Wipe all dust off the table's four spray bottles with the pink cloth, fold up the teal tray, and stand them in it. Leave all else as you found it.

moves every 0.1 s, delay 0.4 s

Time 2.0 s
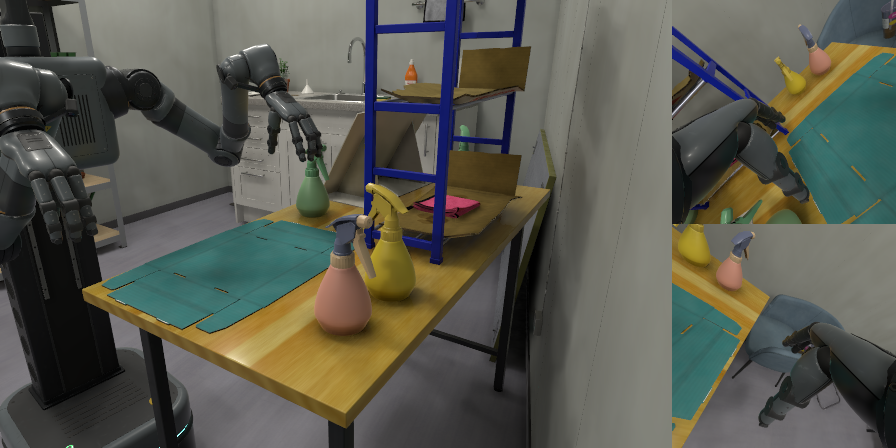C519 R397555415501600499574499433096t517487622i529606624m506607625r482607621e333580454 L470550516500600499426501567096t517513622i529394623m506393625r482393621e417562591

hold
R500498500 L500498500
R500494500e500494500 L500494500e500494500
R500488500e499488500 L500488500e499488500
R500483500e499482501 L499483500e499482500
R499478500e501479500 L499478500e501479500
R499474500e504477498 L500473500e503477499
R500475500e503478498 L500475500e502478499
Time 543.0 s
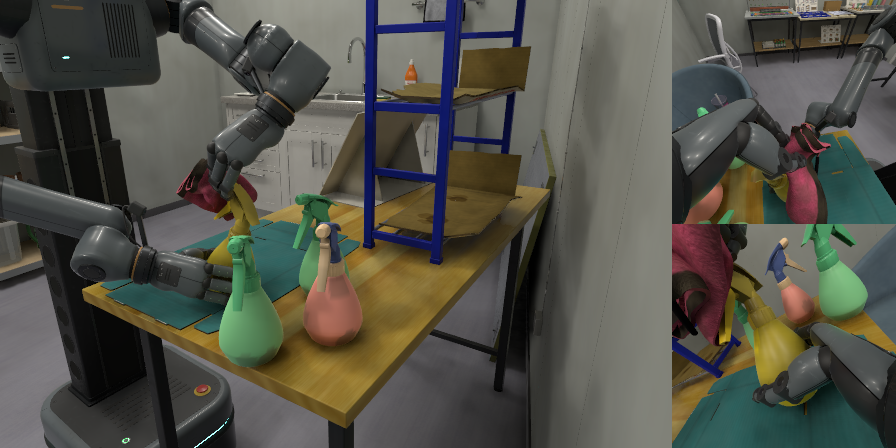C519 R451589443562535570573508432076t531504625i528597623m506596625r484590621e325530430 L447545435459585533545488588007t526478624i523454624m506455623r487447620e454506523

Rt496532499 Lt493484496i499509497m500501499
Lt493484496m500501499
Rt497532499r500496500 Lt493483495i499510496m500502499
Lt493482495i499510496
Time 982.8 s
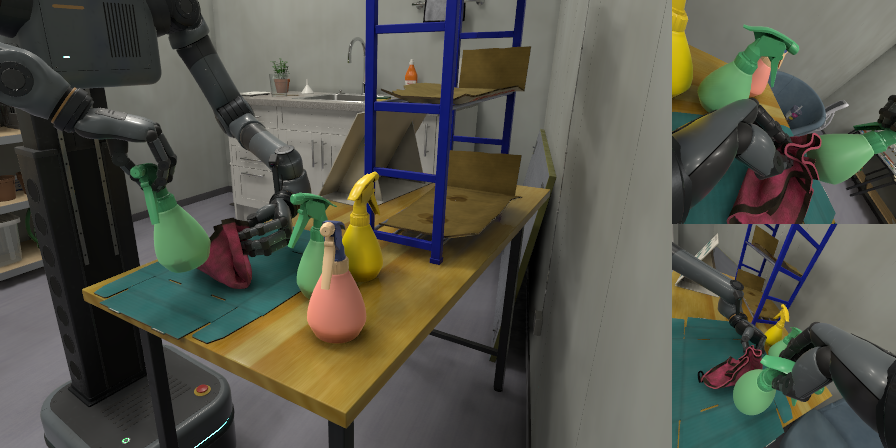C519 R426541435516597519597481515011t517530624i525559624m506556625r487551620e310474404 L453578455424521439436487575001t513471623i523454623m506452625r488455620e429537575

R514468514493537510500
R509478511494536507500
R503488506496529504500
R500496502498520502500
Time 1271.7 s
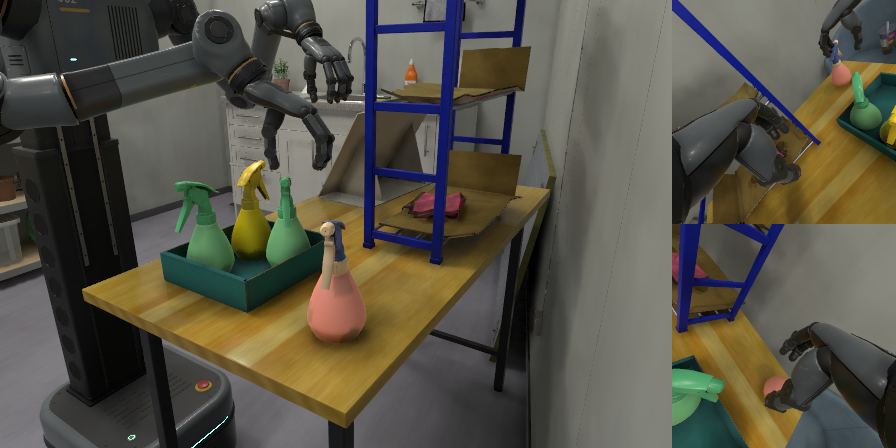C519 R484538437506600495598493481064t517506624i527587625m506587625r484587621e371514424 L490521527504600495434506575052t517487623i527419624m506419624r484419621e429523610

R517502463501498502500
R512501474501499501500
R506500487
R501500496
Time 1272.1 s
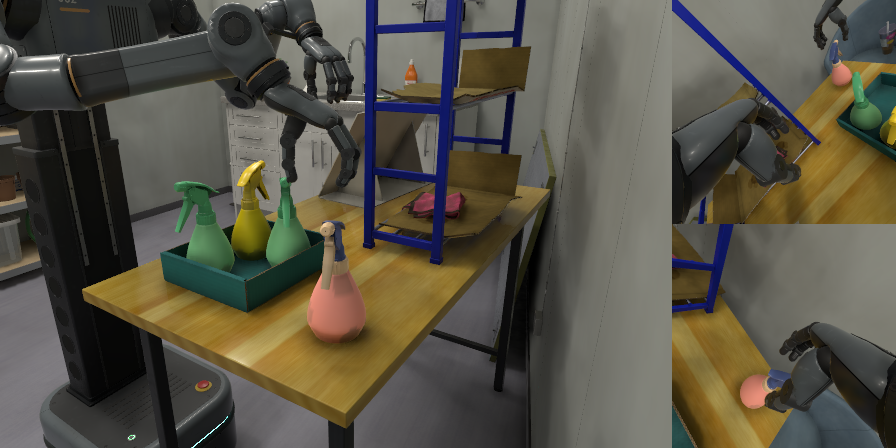C519 R494539417501600499599498483064t517506624i527587625m506587625r484587621e379505424 L490521527504600495434506575052t517487623i527419624m506419624r484419621e429523610

hold
hold
R501508499t500504500i500498500m500497500r500498500
R503516498500501500500t500506500i500496500m500495500r500496500
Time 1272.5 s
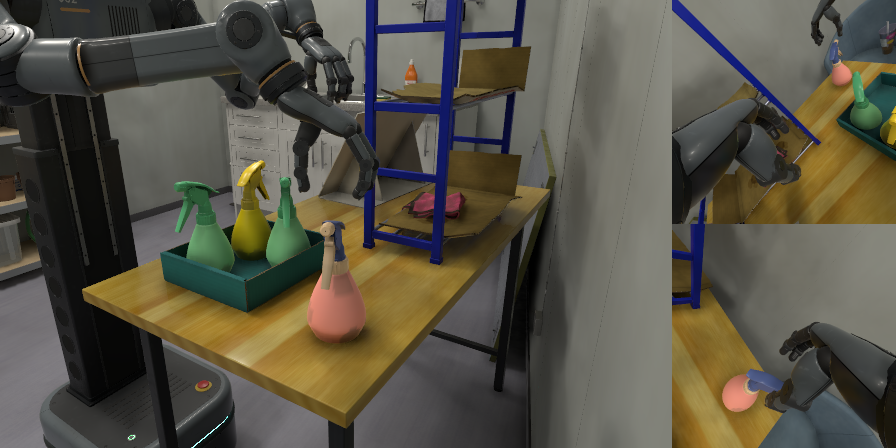C519 R497540410500600500599500484064t517506624i527587625m506587625r484587621e384501425 L490521527504600495434506575052t517487623i527419624m506419624r484419621e429523610

R503522498t500506500m500495500r500495500
R502525498t500505500i500496500m500495500r500495500
R500525499t500504500i500496500m500495500r500495500
R500523499500501500500t500504500i500496500m500495500r500495500
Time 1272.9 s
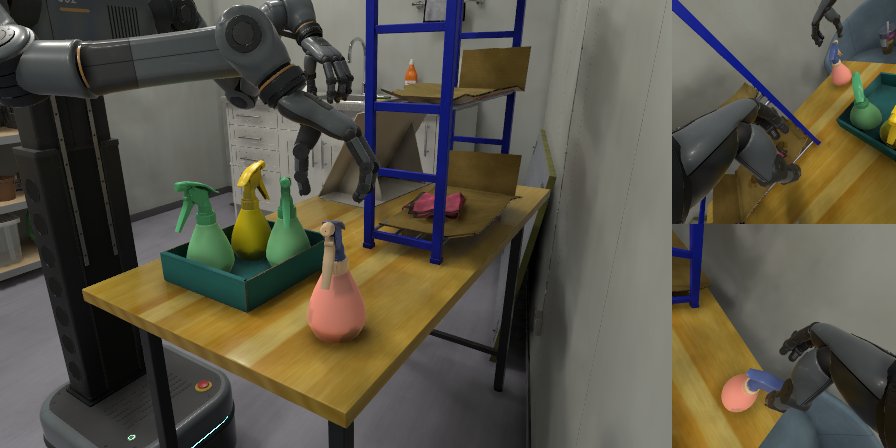C519 R497543409500600500599500483059t517509624i527585625m506585625r484585621e384502426 L490521527504600495434506575052t517487623i527419624m506419624r484419621e429523610

R500519499t500504500i500495500m500495500r500495500
R500516500t500504500i500495500m500494500r500495500
R500512500t500504500i499494500m500494500r500494500
R500508500t500504500i499494500m500494500r501494500
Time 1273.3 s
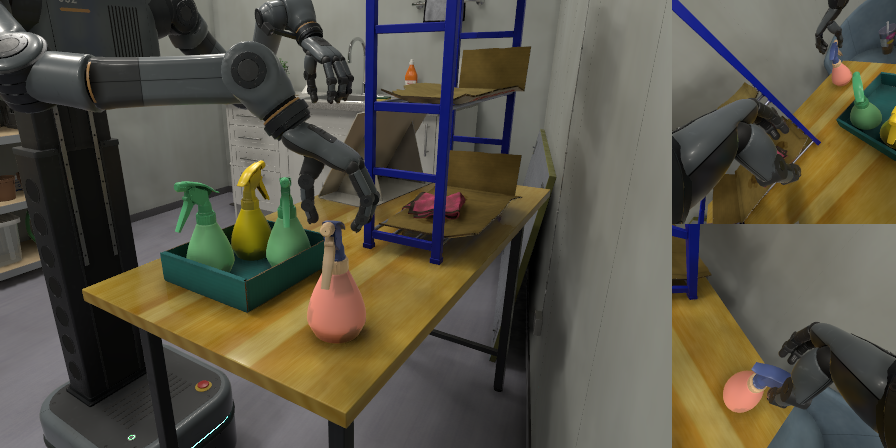C519 R498553409500600500598500482048t517515624i527580625m506579625r485579621e386505429 L490521527504600495434506575052t517487623i527419624m506419624r484419621e429523610

Rt500504500i499494500m500494500r501494500
Rt500504500i499494500m500494500r501494500
Rt500504500i499494500m500494500r501494500
Rt500504500i499493500m500494500r501494500
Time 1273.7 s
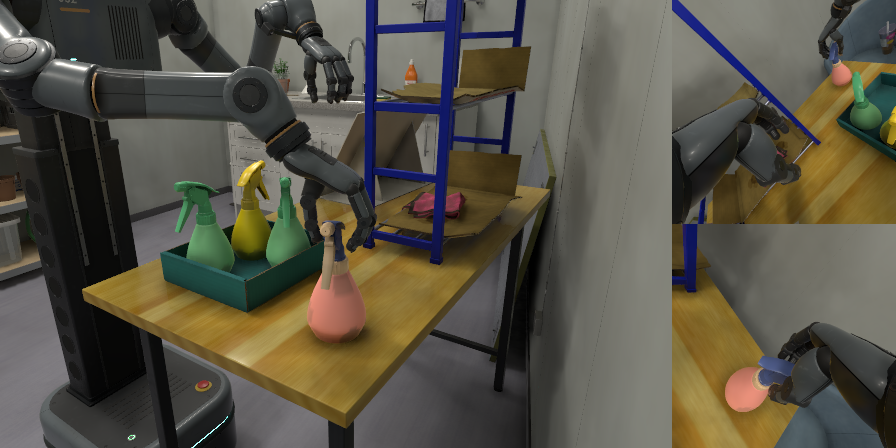C519 R498559408500600500598500482037t517519624i526573625m506571625r485572621e386506431 L490521527504600495434506575052t517487623i527419624m506419624r484419621e429523610

Rt499504500i499493500m500494500r501494500
Rt499505500i499493500m500494500r501494500
Rt500505500i499493500m500494500r501494499
Rt500505500i499493500m500494500r501494499
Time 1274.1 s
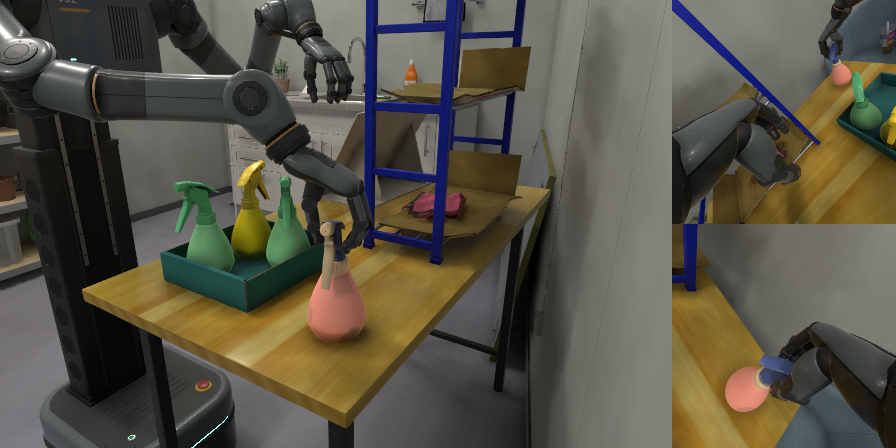C519 R498559408500600500598500482025t517524624i525566625m506564625r486565621e386506431 L490521527504600495434506575052t517487623i527419624m506419624r484419621e429523610

Rt500501500i500497499m500499499r501494500
Rt501515496i499491496m500496497r501494500
Rt503528490i499485493m500493496
Rt505537484i498480491m500490496r500494498
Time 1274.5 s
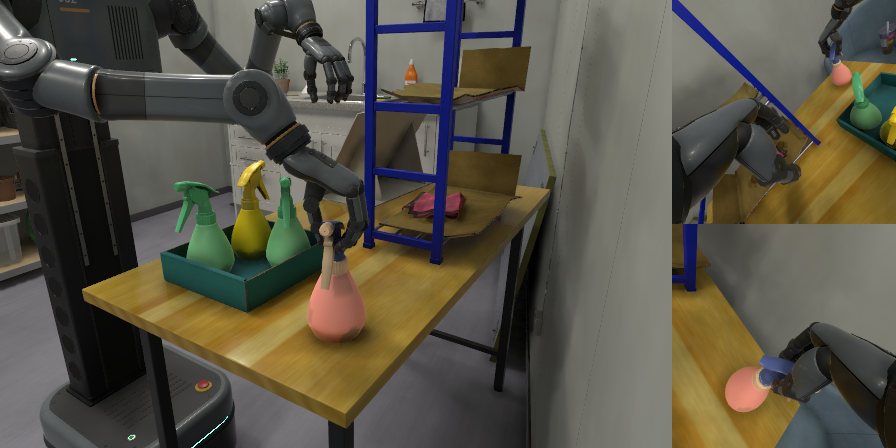C519 R498559408500600500598500482015t517527624i525559626m506558625r486558621e386506431 L490521527504600495434506575052t517487623i527419624m506419624r484419621e429523610

Rr501493497
Rt505536484i498479490m500489495
hold
hold
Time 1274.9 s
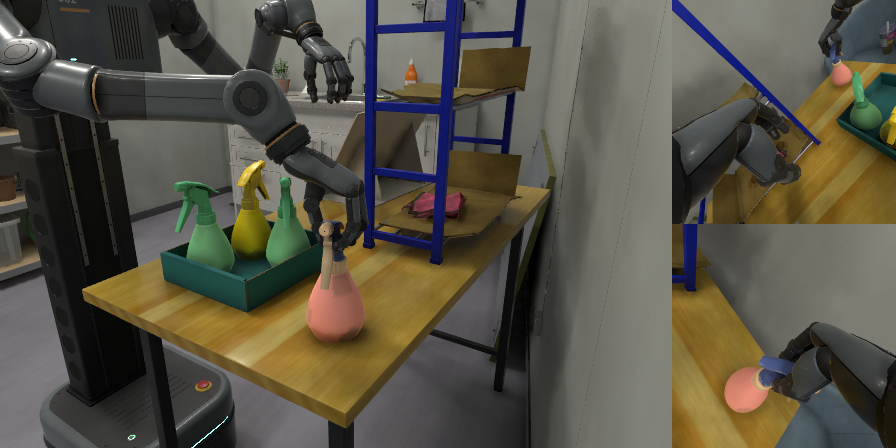C519 R498559408500600500598500482012t516529623i524557625m506557624r487554622e386506431 L490521527504600495434506575052t517487623i527419624m506419624r484419621e429523610

R500489500
R500476500
R500462500e496489488
R497455502500501500500e494488485
R486458511499504499500
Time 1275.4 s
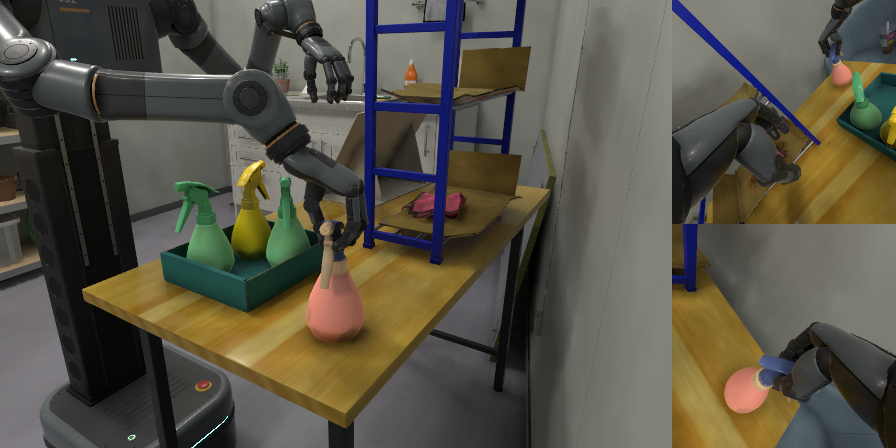C519 R498559409500600500598500482011t517530623i524557625m506557625r487553622e386506430 L490521527504600495434506575052t517487623i527419624m506419624r484419621e429523610

R473467521499507499500
R463475529498509498500
R459478533498510498500
R459480534499510498500
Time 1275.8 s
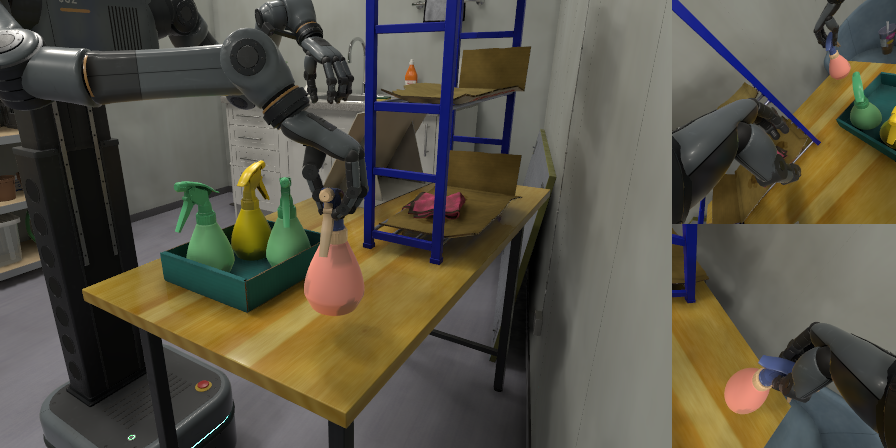C519 R497542410501600500598499481011t517530623i524557625m506557625r487553622e382503424 L490521527504600495434506575052t517487623i527419624m506419624r484419621e429523610

R460482534499510498500
R462490534499507499500
R464498534500502501500e481510500
R468511534502495504500
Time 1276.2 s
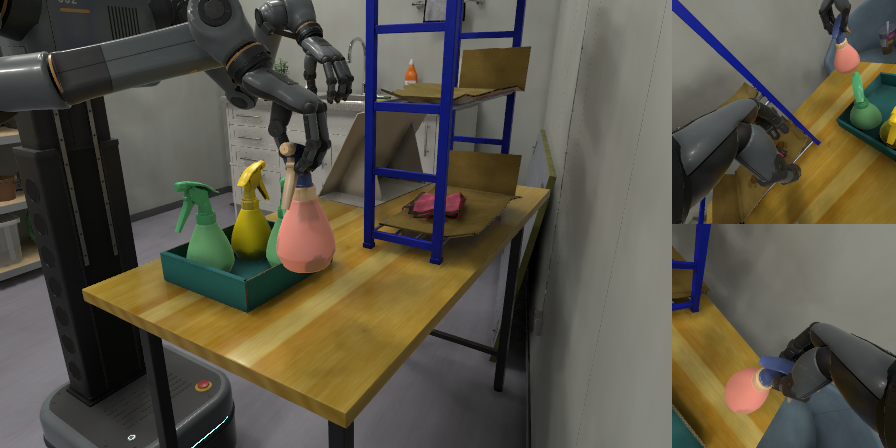C519 R481531422505600496594494468011t517530623i524557625m506557625r487553622e368511419 L490520527504600495434506575052t517487623i527419624m506419624r484419621e430523610

R474521531503490505500
R481524526504489505500
R487519519503490504500
R493510510i498479491r501493496
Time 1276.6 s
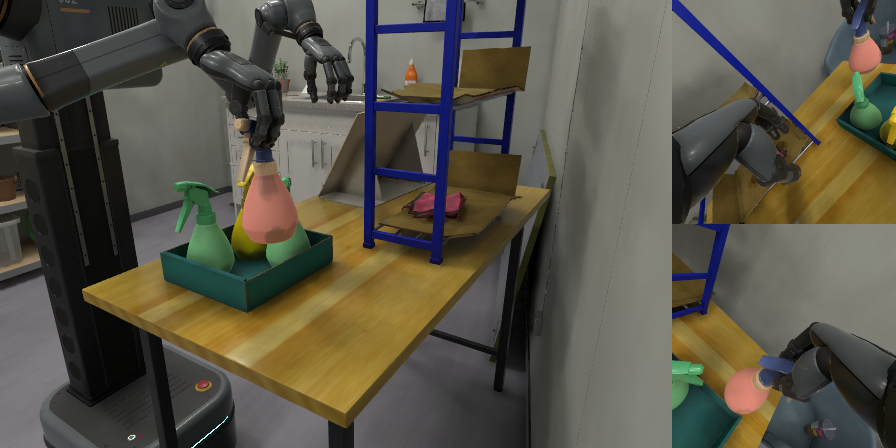C519 R465528436506600495592492462011t517530623i524557625m506557625r487553622e358516419 L490520527504600495434506575052t517487623i527419624m506419624r484419621e429522610

R497504504
hold
hold
R500505500500498499500
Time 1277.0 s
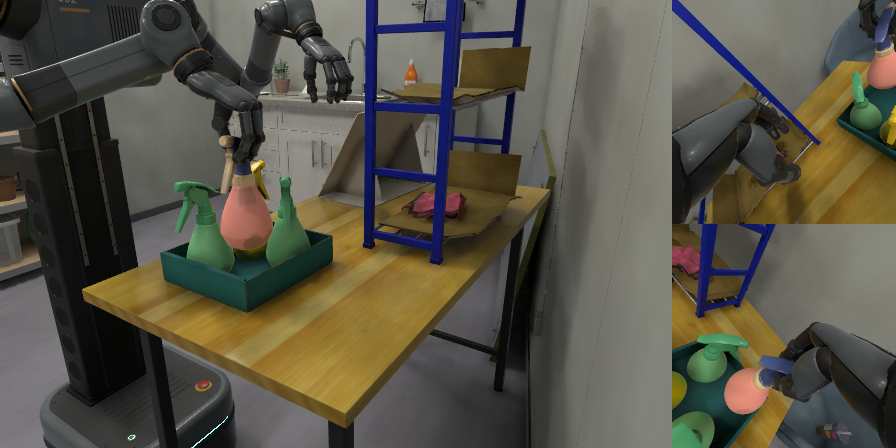C519 R458536446501600499597499474011t517530623i524557625m506557625r487553622e354519420 L490521527504600495434506575052t517487623i527419624m506419624r484419621e429523610

R500512499500497498500
R499518499500497498500
R499521499500497498500
R499522500
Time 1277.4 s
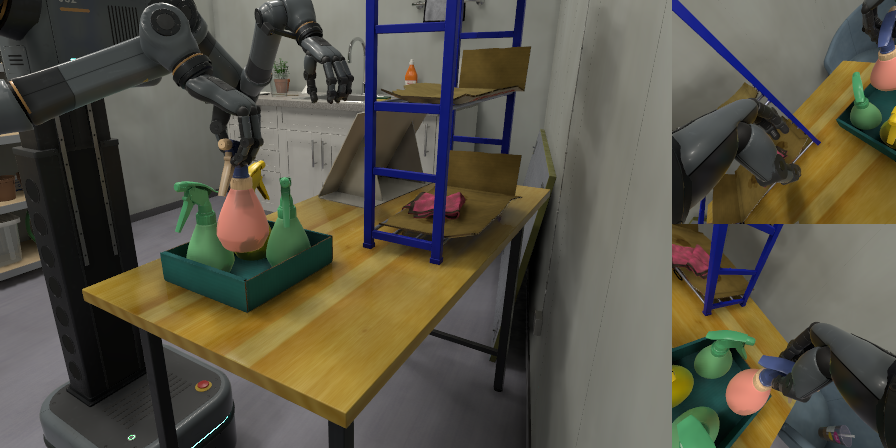C519 R457538447501600500597499476011t517530623i524558625m506556625r487553621e352520420 L490521527504600495434506575052t517487623i527419624m506419624r484419621e429523610

R499523500
R500523500
R500521500
R500516501
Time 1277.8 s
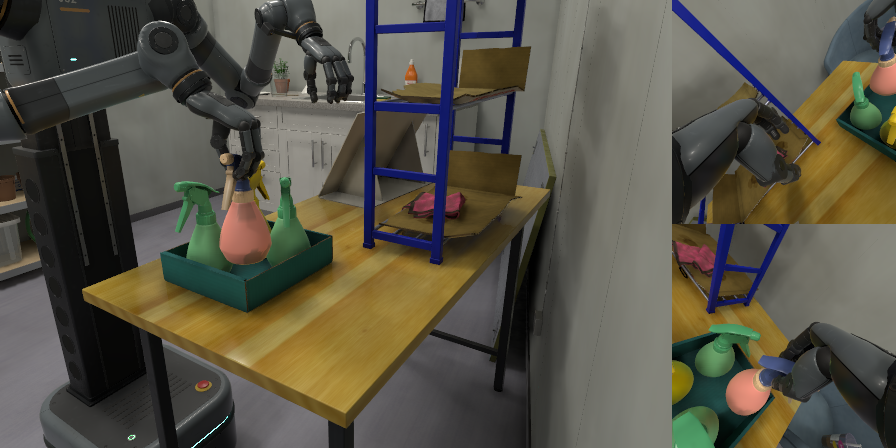C519 R457546446503600500598497480011t517530623i524558625m506556625r487552621e348522422 L490521527504600495434506575052t517487623i527419624m506419624r484419621e429523610

R500512500
R500508500
R499506500
R499503500t503535484m500490495r500494497
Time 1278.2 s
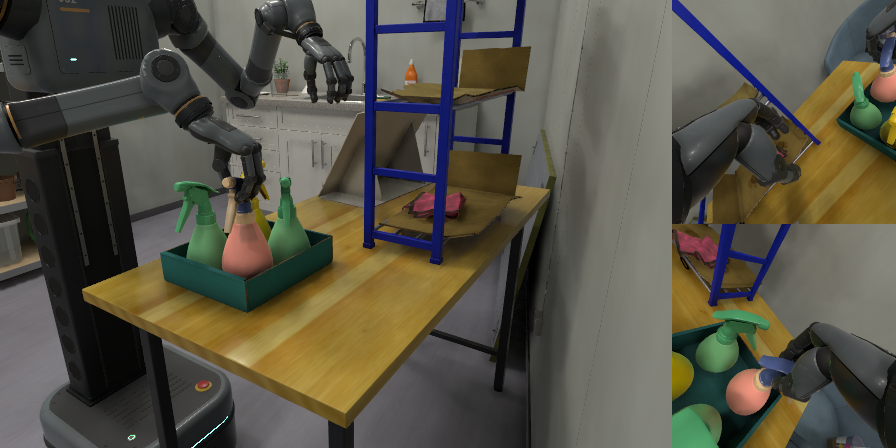C519 R457554446503600500598497480011t517530623i524558625m506556625r487552621e346524423 L490521527504600495434506575052t517487623i527419624m506419624r484419621e429523610

R500501500
R500500500499499500500
R500500500
R500500500500500500500
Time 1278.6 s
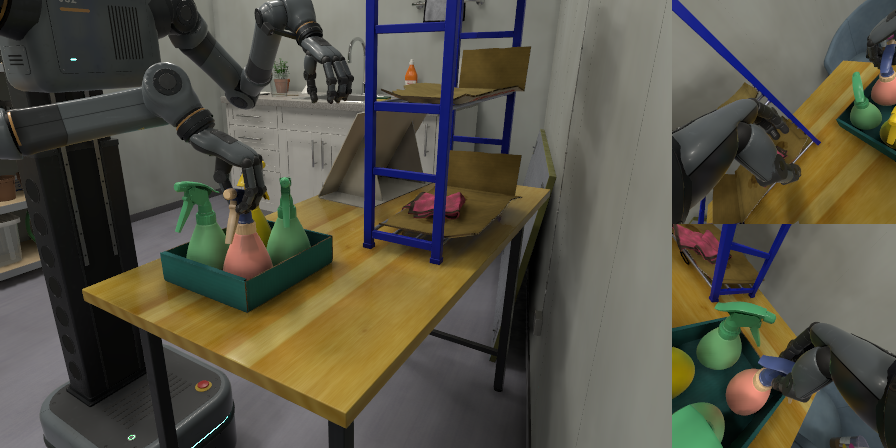C519 R457559446503600500598497480011t517530623i524558625m506556625r487552621e345525424 L490521527504600495434506575052t517487623i527419624m506419624r484419621e429523610

Rt502526491i499484493m500492497r500495498
Rt501510498i500494498m500497499r500498499
Rt500499500i500501500m500501500r500501500
Ri500502500r500501500
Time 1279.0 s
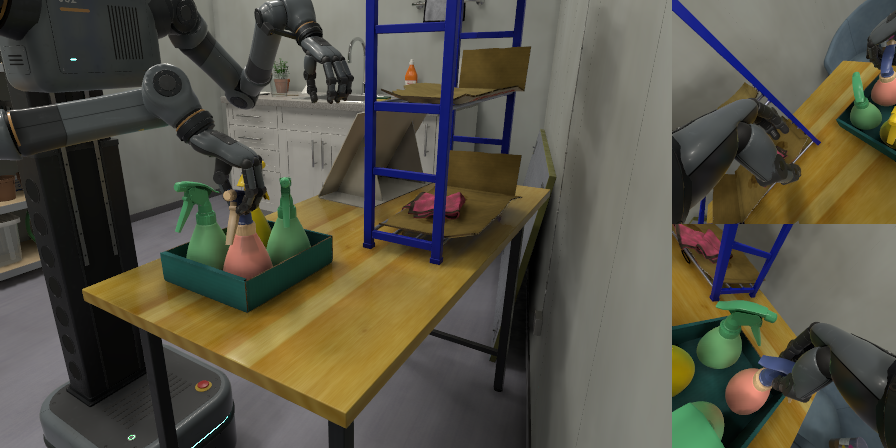C519 R457559446503600499598496481011t516530623i524558625m506557625r487553621e346525424 L490521527504600495434506575052t517487623i527419624m506419624r484419621e429523610

Rt500499500i500502500m500502500r500502500
Rt500499500i500502500m500502500r500502500
Rt500496500i501507500m500508500r499508500
Rt500491499i501512499m500512499r499514500
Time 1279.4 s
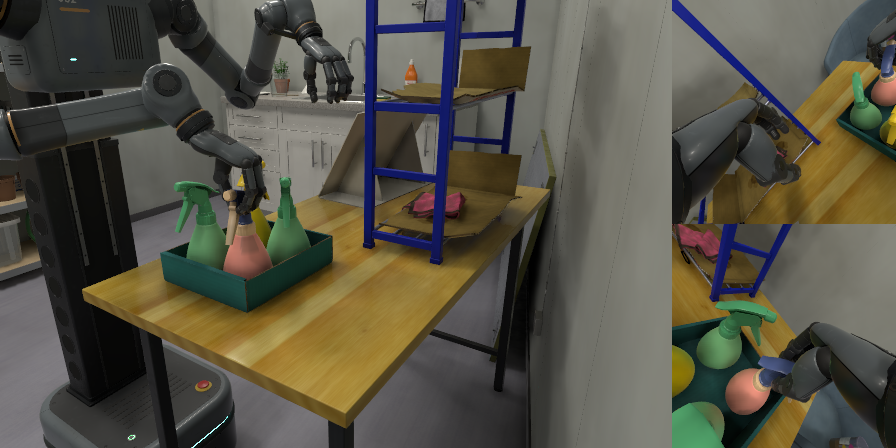C519 R457559446503600499598497481015t517527624i525559625m506558625r487554621e346525424 L490521527504600495434506575052t517487623i527419624m506419624r484419621e429523610

Rt500490500i501513500m500514500r499515500
Rt500495500i501509500
Rr499507500
hold
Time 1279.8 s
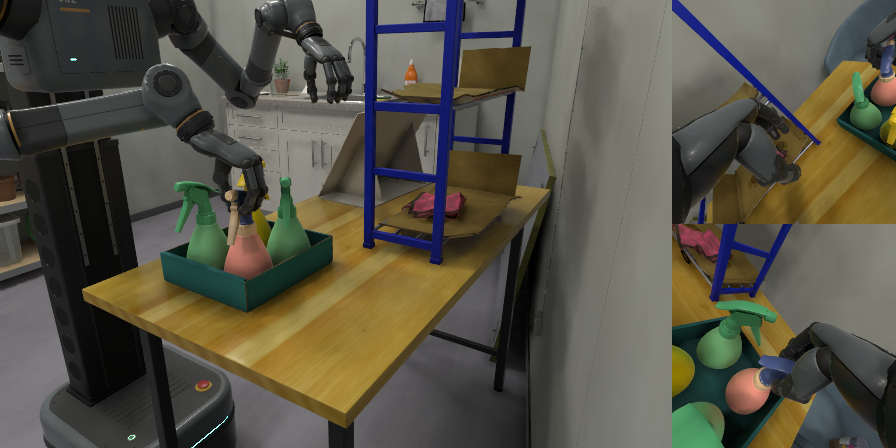C519 R457559446503600499598497481026t517523624i525566625m506565625r486562621e346525424 L490521527504600495434506575052t517487623i527419624m506419624r484419621e429523610

hold
hold
hold
R500495500
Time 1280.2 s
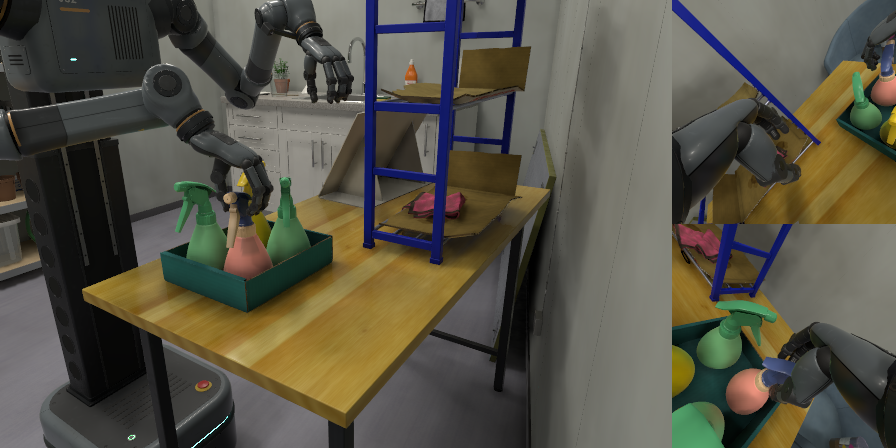C519 R457559446503600499598497481040t517518624i526575625m506575625r485573621e346525424 L490521527504600495434506575052t517487623i527419624m506419624r484419621e429523610

R500489500
R500480499e504493493
R500475499e505491492
R500471500e507492493
R500472500e507493494
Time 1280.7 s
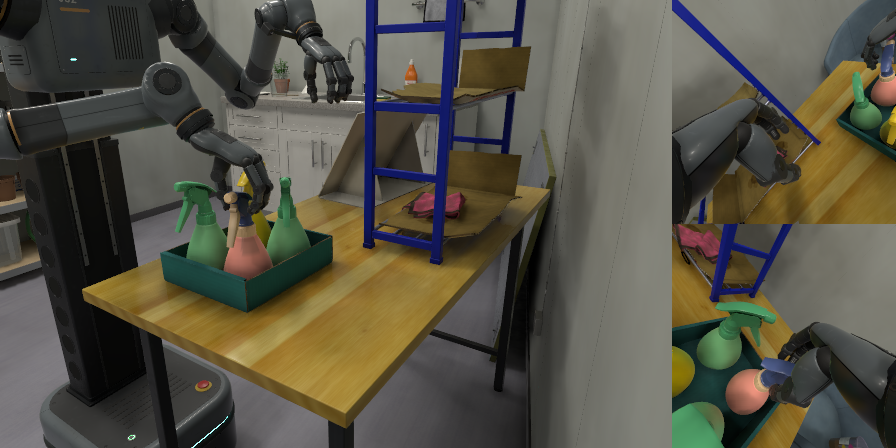C519 R457556446504600499598496481040t517518624i526575625m506575625r485575621e346525424 L490521527504600495434506575052t517487623i527419624m506419624r484419621e429523610

R500483500
hold
R500500500
hold
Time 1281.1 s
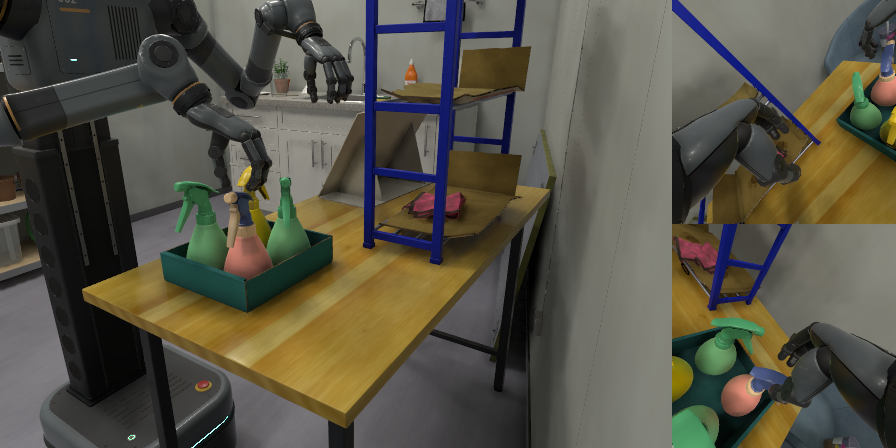C519 R457545446504600499598496481040t517518624i526575625m506575625r485575621e348521421 L490521527504600495434506575052t517487623i527419624m506419624r484419621e429523610

R499499499
R496494491501501500500
R492489482501502500500
R486483471502503499500
R480478462503504499500
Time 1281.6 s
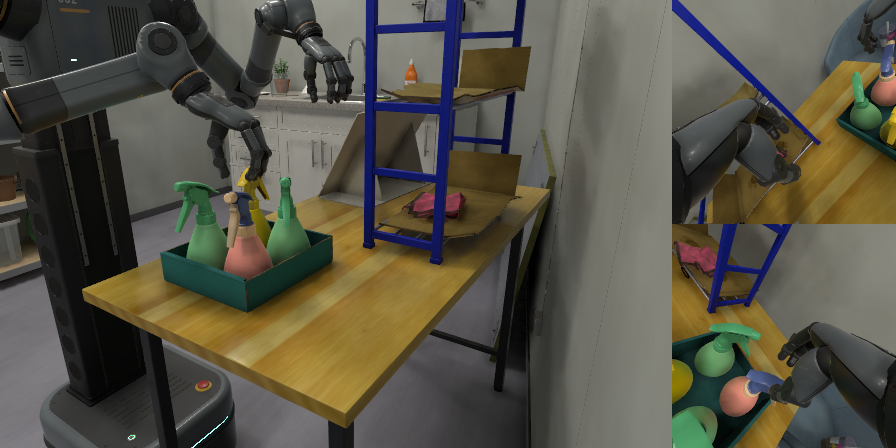C519 R457543446503600499598497481040t517518624i526575625m506575625r485575621e349521420 L490521527504600495434506575052t517487623i527419624m506419624r484419621e430523610

R476477460502504499500
R474477461501503500500
R471477462501502500500
R468477462501503500500
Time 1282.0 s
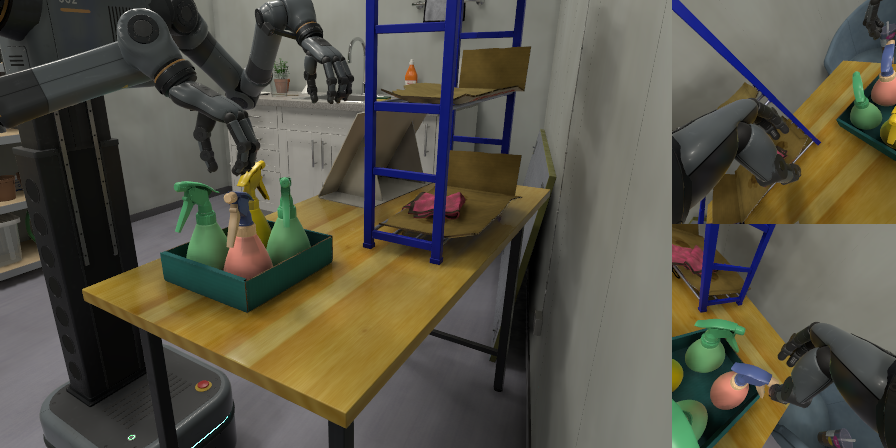C519 R453538437504600501597496477040t517518624i526575625m506575625r485575621e345519418 L490521527504600495434506575052t517487623i527419624m506419624r484419621e429523610

R467481464500503499500
R468485466499502499500
R466486467499502500500
R463485468498502500500
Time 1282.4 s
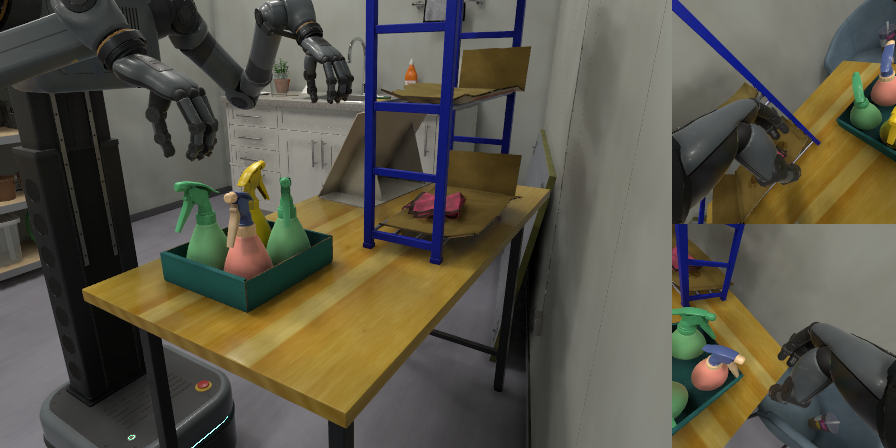C519 R441528420505600504596496473040t517518624i526575625m506575625r485575621e332513413 L490521527504600495434506575052t517487623i527419624m506419624r484419621e429523610

R460484471497502500500
R460484474497502501500
R466487479498501501500
R476491485498501501500
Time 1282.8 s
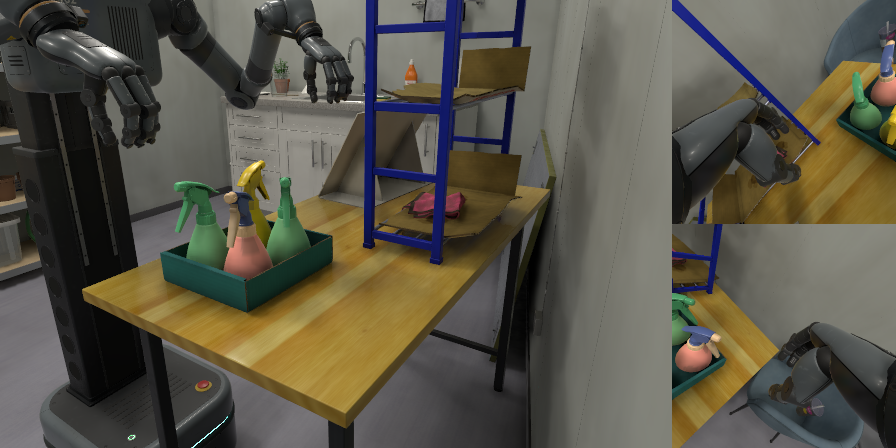C519 R424520403507600502595493470040t517518624i526575625m506575625r485575621e312506413 L490521527504600495434506575052t517487623i527419624m506419624r484419621e429523610

R488496492
hold
hold
hold
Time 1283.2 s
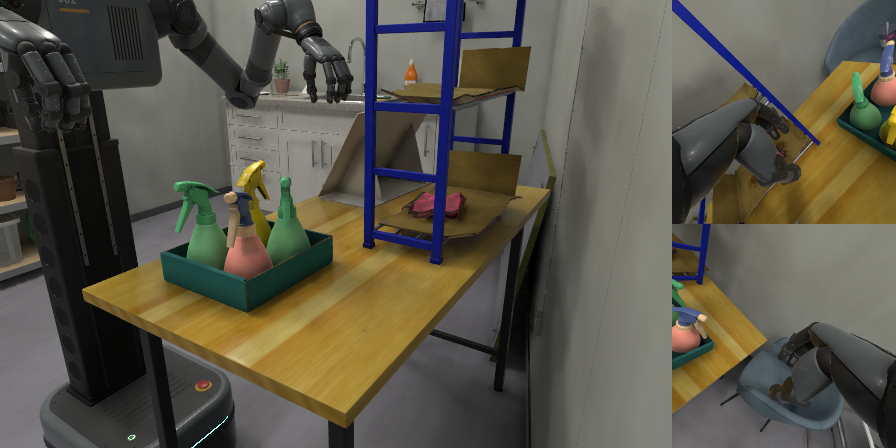C519 R411515395508600498595492468040t517518624i526575625m506575625r485575621e303503417 L490520527504600495434506575052t517487623i527419624m506419624r484419621e429523610

hold
hold
hold
hold
